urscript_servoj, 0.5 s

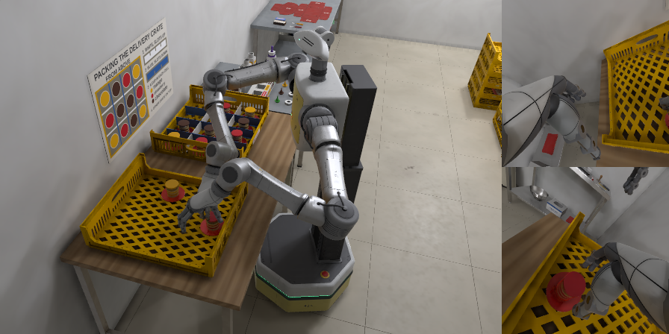R joints 92 5 -100 94 49 -41 67, 484 303 866, -1 -1 -100, 43 90 -1, 80, tips 11 3 133, 26 98 135, 7 99 136, -11 43 71. L joints -5 80 15 128 62 -77 44, 506 523 1030, 0 0 -100, -99 -17 0, 104, tips 9 10 133, 25 -112 135, 6 -113 135, -11 -113 131. Torso joints 704. Base. Camera 423 1474 2032, -6 -77 -63, -100 6 2
servoj([1.6108, 0.0915, -1.7441, 1.6329, 0.8477, -0.7130, 1.1701]) # right
rq_move(59) # right
set_thumb([0.011, 0.003, 0.133]) # right
set_index([0.026, 0.098, 0.135]) # right
set_middle([0.007, 0.099, 0.136]) # right
set_ring([-0.011, 0.043, 0.071]) # right
servoj([-0.0905, 1.3913, 0.2667, 2.2316, 1.0899, -1.3479, 0.7639]) # left
rq_move(0) # left
set_thumb([0.009, 0.010, 0.133]) # left
set_index([0.025, -0.112, 0.135]) # left
set_middle([0.006, -0.113, 0.135]) # left
set_ring([-0.011, -0.113, 0.131]) # left
set_torso([0.704])
set_base([0.000, 0.000, 0.0000])

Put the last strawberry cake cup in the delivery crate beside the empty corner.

servoj([1.6059, 0.0657, -1.7388, 1.6069, 0.8426, -0.7173, 1.1723]) # right
set_base([0.000, 0.000, 0.0001])
